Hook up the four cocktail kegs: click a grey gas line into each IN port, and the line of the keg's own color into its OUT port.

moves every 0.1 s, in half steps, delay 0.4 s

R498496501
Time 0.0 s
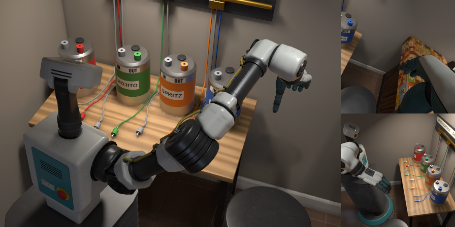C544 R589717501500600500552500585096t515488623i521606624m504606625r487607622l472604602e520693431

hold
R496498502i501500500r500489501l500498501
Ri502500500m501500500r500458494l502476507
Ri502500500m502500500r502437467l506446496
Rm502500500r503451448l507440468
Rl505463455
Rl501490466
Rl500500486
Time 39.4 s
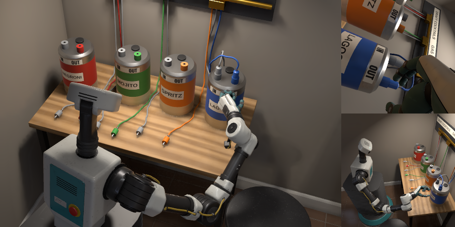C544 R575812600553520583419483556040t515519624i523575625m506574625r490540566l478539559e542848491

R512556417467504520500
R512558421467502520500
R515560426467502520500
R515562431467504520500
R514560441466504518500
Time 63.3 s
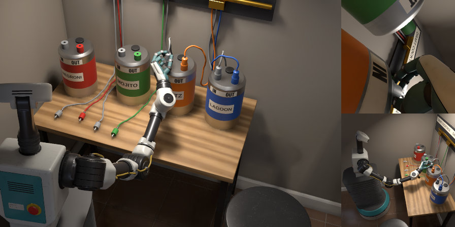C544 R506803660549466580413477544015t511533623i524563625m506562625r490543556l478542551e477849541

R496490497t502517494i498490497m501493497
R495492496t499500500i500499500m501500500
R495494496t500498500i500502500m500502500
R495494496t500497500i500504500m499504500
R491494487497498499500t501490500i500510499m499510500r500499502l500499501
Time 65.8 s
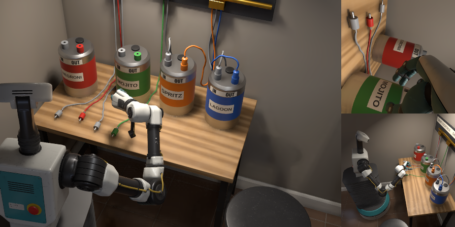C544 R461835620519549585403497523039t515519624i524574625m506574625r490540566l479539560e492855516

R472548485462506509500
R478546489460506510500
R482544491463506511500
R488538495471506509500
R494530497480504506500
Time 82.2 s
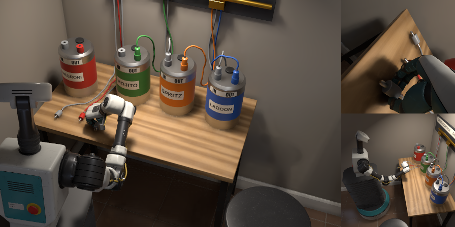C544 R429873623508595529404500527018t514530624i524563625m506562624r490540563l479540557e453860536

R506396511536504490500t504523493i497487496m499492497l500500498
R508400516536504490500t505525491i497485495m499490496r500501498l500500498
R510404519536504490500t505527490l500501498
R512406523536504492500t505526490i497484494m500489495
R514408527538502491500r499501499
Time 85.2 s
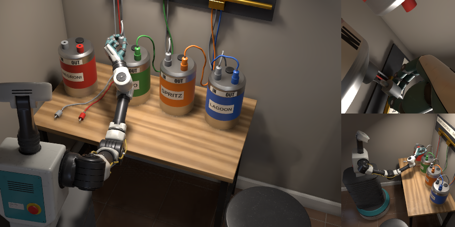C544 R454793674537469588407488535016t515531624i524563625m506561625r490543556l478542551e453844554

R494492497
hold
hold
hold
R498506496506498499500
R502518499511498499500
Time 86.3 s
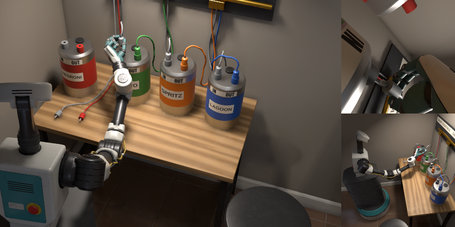C544 R454795674536466587407487533016t515531624i524563625m506561625r490543556l478542551e451844553

R496514497
hold
hold
R498506501
hold
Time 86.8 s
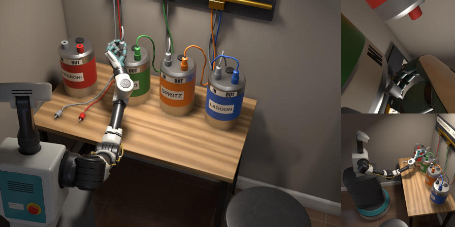C544 R455800674536464586407486533016t515531624i524563625m506561625r490543556l478542551e449846552

hold
hold
R499506498500500504500t506529488i497481493m500488494
R499512498502500508500t507532486i497479492m499487493
R500518500502500512500m499486493
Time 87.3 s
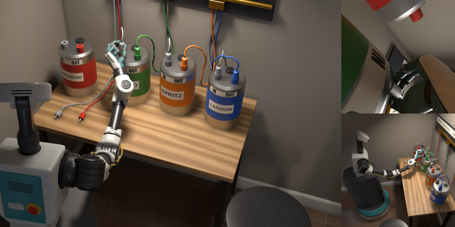C544 R454801674536464586407486533016t514531624i523563625m506561625r490543556l478542551e448847552

R498524501502500512500t507533485i497479491
R499530503500500513500t509532485
R499534503499500512500
R501532502t507532485i497481493m501485492
R501524502496502505500
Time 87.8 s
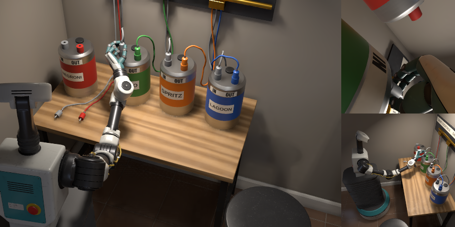C544 R455802674538464585407481533016t513531624i524563625m505561625r490543556l478542551e447847552

hold
hold
R500512500494500494500
R499502498494500489500
R498490496495502487500
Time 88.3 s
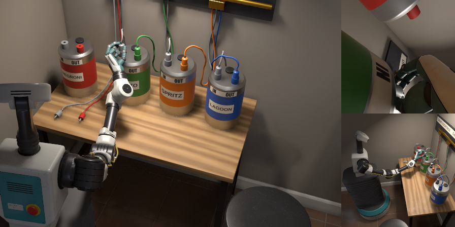C544 R454804674540465585409473532015t509533623i524563626m505564625r490543556l478542551e444847552

R496484497495502487500
R496484497
Rm500486494
R497486495
hold
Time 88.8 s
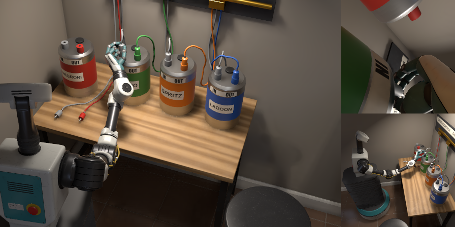C544 R454803674539465585408478533015t511533623i525563626m505563625r490543556l478542551e446847551

Rt504532486
R498490496t502517494i497490497m500493497
R498494496t499500500i499500500m500501500
Rt500498500i500502500m500502500
Rt499496500i500504500m500504500
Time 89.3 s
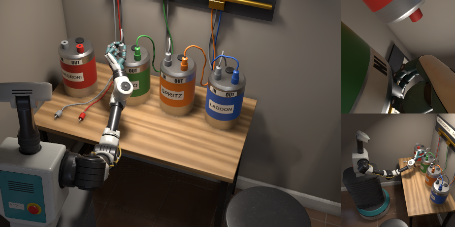C544 R454803674538465586407482533015t513532623i525563626m506562624r490543556l478542551e447848551

R496498493497500499500t500490500i500509499m500510500r500499502l500499501
R493500483496500500500t501489500i499510499m500510500r500497503l501497503
R492498472490500503500t502492501i499506500m500507501r500498506l500498505
R494496467485500506500t502497501i499501500r500499504l500499503
R495496464481500508500l500500502
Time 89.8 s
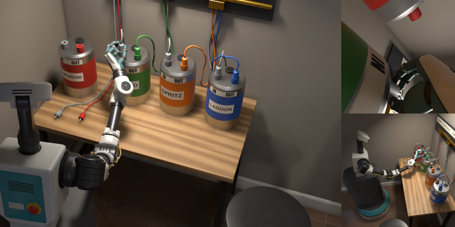C544 R454802674537464585407482533021t513530623i526566626m506564625r490543556l478542551e447847551

R496500463480500509500r500500502l501500502
R500504462480500509500
R502506461478502509500r500500502
R505512454474502511500r500500502l500500502
R512518442469502514500r500500502
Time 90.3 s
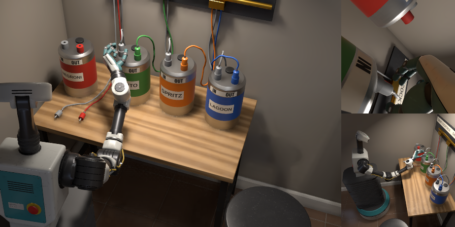C544 R453802668539474588408483535040t515519624i524574625m507574626r490540562l478539556e451852547

R519528429465502514500r500500502l500500502
R525536423461504516500
R529544421461504516500
R531548422461502516500
R531552422461502516500
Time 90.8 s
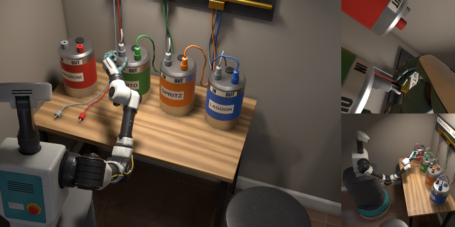C544 R455806657542496591410482540040t515519624i524574625m507574626r490540565l479539559e461856541

R533556426462504518500
R532560429464504517500
R534562432463502515500
R533566435460502514500
R533566442463504515500
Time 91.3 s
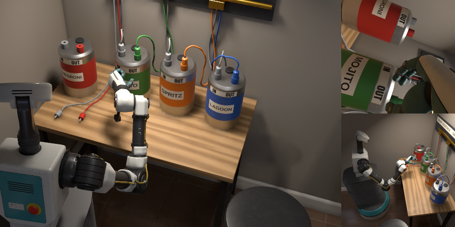C544 R463820637542531585414485548040t515519624i524574625m507574626r490540566l479539560e477858529

R529568448463504515500
R526566455463502515500
R523566463461502516500
R519564472461504516500
R513558482466504513500
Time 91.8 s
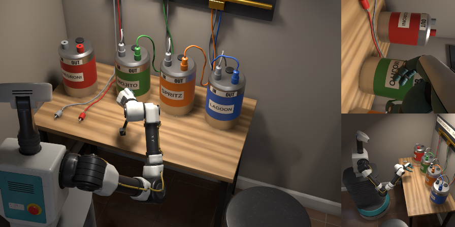C544 R471838619538563568417490555040t515519624i524574625m507574626r490540566l479539560e494854516

R506548490475502509500
R502532495485500506500
hold
R497500499
hold
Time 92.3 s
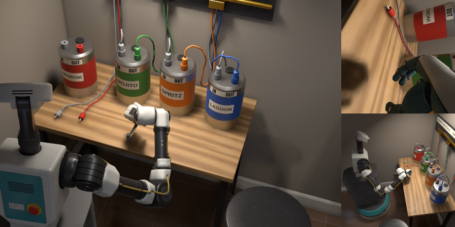C544 R477856610529586543419498559040t515519624i524574625m507574626r490540566l479539560e498853512

hold
hold
hold
R500498500
hold
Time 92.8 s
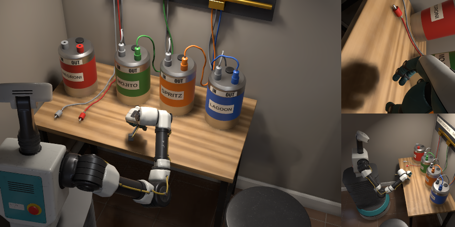C544 R477861609527589537419499559040t515519624i524574625m507574626r490540566l479539560e497853512

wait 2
B500500503
B501502514
B502505530
B503508545
B504510558
B505511565
B505511569
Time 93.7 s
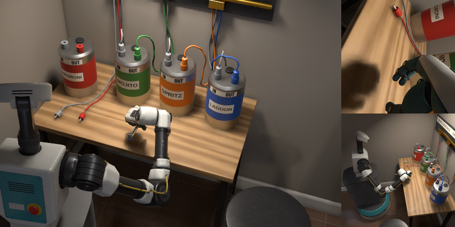C544 R477861610526589537419499559040t515519624i524574625m507574626r490540566l479539560e496853514

B504511567
R501496497 B504510562
B503509553
B503507539
B502504523
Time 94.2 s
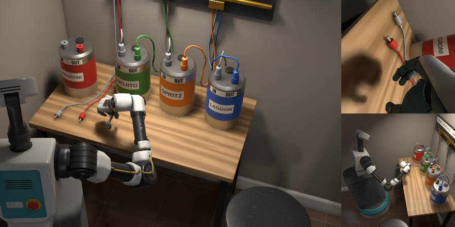C544 R444861625518589542409499542040t515519624i524574625m507574626r490540566l479539560e481854537

hold
hold
hold
hold
hold
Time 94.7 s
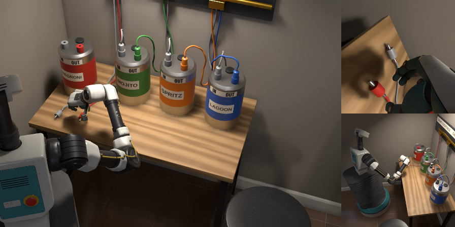C544 R410861634510589545403500523040t515519624i524574625m507574626r490540566l479539560e466853553

R495512503
R494526506
R495538507499500498500
R498540508t500505500i500495500m500494500
R498536505
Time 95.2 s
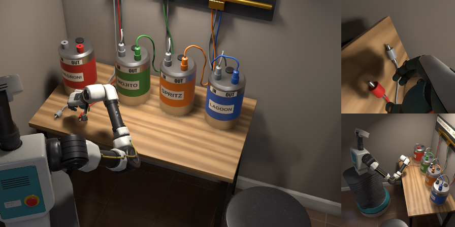C544 R410861634510589545403499523040t515519624i524574625m507574626r490540566l479539560e466853553

R500526504t500505500i500495500m500494500
R499516503t500504500i500495500m500494500
R498508501t500504500i500495500m500494500
Rt500504500i500495500m500494500
R499498498t500505500i499495500m500494500
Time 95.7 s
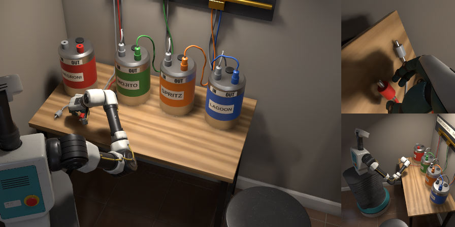C544 R409871636510589544403500523032t515523624i524570625m507570626r490540566l479539560e463857550

Rt500500499i499495500m500499500
Rt500506498i499498499m500497498
Rt501518495i499494498m499492496r500500498l500501498
Rt503528491i498489496m499487494r500500497l501500497
Rt503529490i498487496m499486494r500500497l501501497
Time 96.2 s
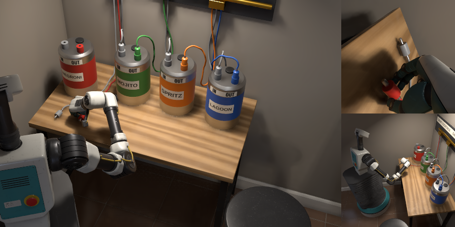C544 R409873637510589544403500523021t515527625i524564626m507562626r490540566l479539560e462858550

R499486498i498486495r500500497l501501497
R499466498503500501500r500500497
R499442498512496501500i498485495r500500497l500500498
R498426496525490500500r500500497l500500498
R501418497534486500500
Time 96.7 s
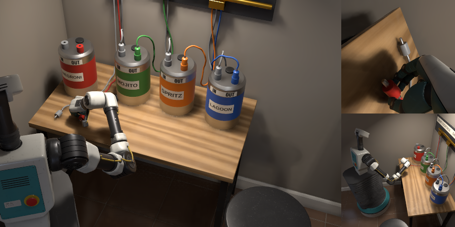C544 R409874637510589544403500523017t515530624i523563625m506560625r490540563l479539557e462858550

R501418497535486502500r500501497l500501498
R500420500536486504500
R499422503536486504500
R500422504536486504500r499501499l500501499
R499422507536486504500
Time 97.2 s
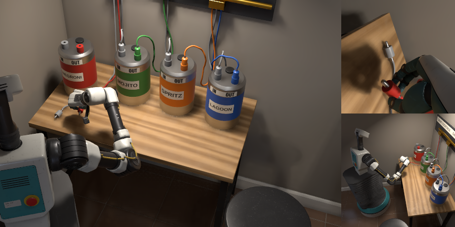C544 R409862637508584554402498518016t515530624i524562625m506559625r490540559l479540554e468854550

R500424509537486505500
R500424513539488504500
R501426515539488504500
R500426518538490507500
R500426521538490507500
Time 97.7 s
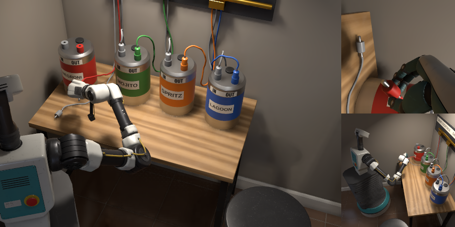C544 R409840640497560580400491503016t515530624i524562625m506559625r490542556l478542551e477847549

R497426524538492507500
R497428529538492507500
R497430533539494509500
R496434539540496508500
R495438541540500508500
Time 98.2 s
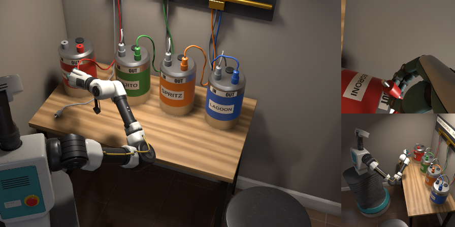C544 R410820645485531594401487489016t515530624i524562625m506559625r490542556l478542551e481843550

R493444547540502508500
R492450554539504509500
R492458561538506507500
R490468566539510504500t503528489i497485494m500489495r500501499
R489480565536510504500
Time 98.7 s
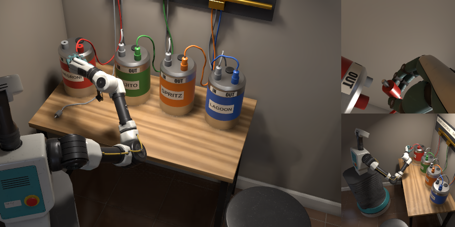C544 R409802655480498598403486480016t515530624i524562625m506559625r490542556l478542551e471848556

R491490559533510503500
R493496551526510502500
R493502542516508501500
R493502526
hold
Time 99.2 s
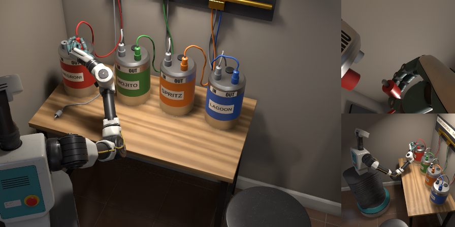C544 R408793671486466593403486480016t515530624i524563625m506559625r490543556l478542551e450851566

hold
hold
hold
hold
hold
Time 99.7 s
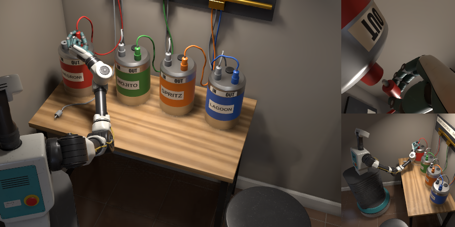C544 R406793680491454588402487483016t515530624i524563625m506559625r490543556l478542551e440849571

hold
R504506495504500498500
R506516494507500496500
R504524495
R500522496
R498520496
R498516496
R499514498
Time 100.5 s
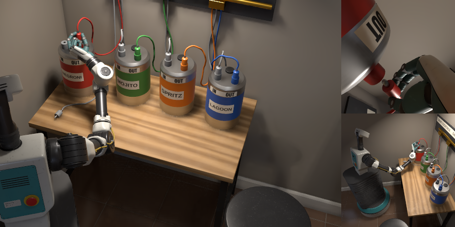C544 R407795680490453588402489483016t515530624i524563625m506559625r490543556l478542551e440849570

R499514498
hold
hold
Rt505527490
hold
